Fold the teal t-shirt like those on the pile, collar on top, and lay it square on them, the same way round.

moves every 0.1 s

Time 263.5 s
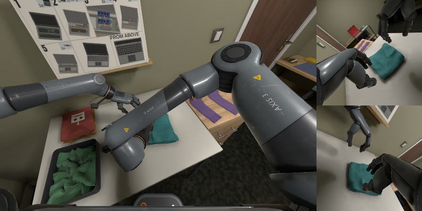C549 R483622315504597522520477595040t517518624i526575625m506575625r485575621e546533312 L463621352516599501402516491041t517482623i526425625m506425625r485425621e386546284 E500549

R509491498499496500500 L504491503
R502498500499499500500 L501498501
L499501500500500500500
hold
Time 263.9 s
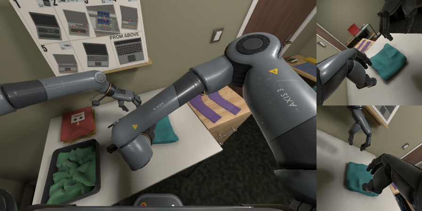C549 R486618315503598521514479597040t517518624i526575625m506575625r485575621e550530311 L464618353514599501402514489041t517482623i526425625m506424625r485425621e386545284 E500549

hold
R507500500500495500500t500501500r500498500 L505500501500499501500r500503500
R513500501500490500500t500508499i500496500m500498500 L509501502t500492499i500504500m500502500
R516500502500488500500t500503500i500498500 L512501503500499501500t500498500i500502500
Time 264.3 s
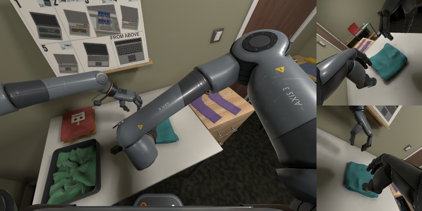C549 R489618315501598521507479598038t517520624i526574625m506575625r485573621e554528311 L466619353513599501402513488039t517480623i526425625m506425625r485427621e387545285 E500549

R517501502500487499500t500506499i500496500m500498500 L513502504500499501500t500494499i500504499m500502499
R517501502499486499500t500498500i500499500 L514503504500499501500t501484496i499509498m500506498
R516501502499486500500m500499500 L514503504500498502500t500498500i500501500m500501500
R516502502500486500500 L516503504500498502500t501494499i500504500m500502500
